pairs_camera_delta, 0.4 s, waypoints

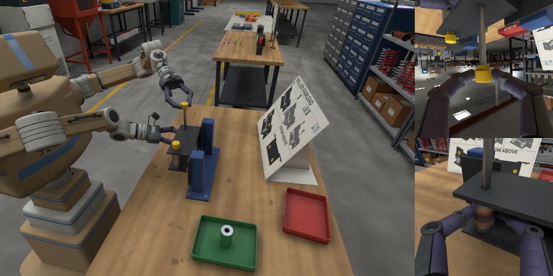R -92 -2 912, 93 12 35, 23 57 -79, 27, tips 0 -21 145, 0 22 146. L -83 -119 835, 46 79 -40, 86 -28 43, 19, tips 0 17 145, 0 -18 146. Base. Camera 627, 3 -82 -57

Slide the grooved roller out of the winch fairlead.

R: position x=-24 y=-4 z=+2 grip=-15 thumb thumb_x=+0 thumb_y=+27 thumb_z=-13 index index_x=+0 index_y=-37 index_z=-19 | L: position x=+0 y=+1 z=+1 grip=-15 thumb thumb_x=+0 thumb_y=-26 thumb_z=-13 index index_x=+0 index_y=+37 index_z=-21 | base forward=+0 left=+0 turn_left=+0.0
